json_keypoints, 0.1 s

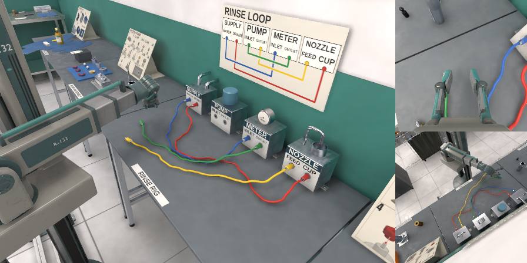R -79 703 106, -50 44 -75, 66 75 1, 38. Base. Camera 800 -63 726, -50 66 -56, 79 61 0
{"arm": {"points": [-19.8, 650.8, 195.9, -98.4, 681.0, 105.6, -60.0, 725.1, 105.9]}, "base": [0.0, 0.0, 0.000]}

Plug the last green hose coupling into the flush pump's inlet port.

{"arm": {"points": [-23.7, 621.7, 178.4, -106.6, 635.2, 87.9, -77.4, 685.9, 87.6]}, "base": [-0.1, 0.1, 0.000]}
